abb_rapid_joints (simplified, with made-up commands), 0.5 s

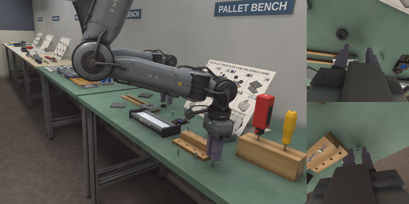R joints -26 -12 20 111 8 -82 -7, 240 -333 45, 0 0 -100, -40 -92 0, 22. L joints 6 0 -8 80 -4 -86 11, 463 185 50, 0 0 -100, -3 -100 0, 46. Torso joints 624. Base. Camera -308 -756 408, 56 77 -29, 81 -58 4
T_ROB_R: MoveAbsJ [-26.3,-11.7,19.9,110.7,7.8,-82.1,-7.0], v10, fine, tool0;
T_ROB_R: g_MoveTo 22.4;
T_ROB_L: MoveAbsJ [6.5,-0.5,-7.9,79.8,-4.3,-86.3,10.7], v10, fine, tool0;
T_ROB_L: g_MoveTo 45.9;
Set_torso [624.1];
Set_base [0.0,0.0,0.0];

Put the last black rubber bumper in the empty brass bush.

T_ROB_R: MoveAbsJ [-26.3,-11.6,19.8,110.6,7.9,-82.1,-7.0], v10, fine, tool0;
T_ROB_L: MoveAbsJ [10.5,0.7,-1.5,72.6,-6.8,-83.0,6.6], v150, fine, tool0;
Set_base [-0.1,0.0,0.0];
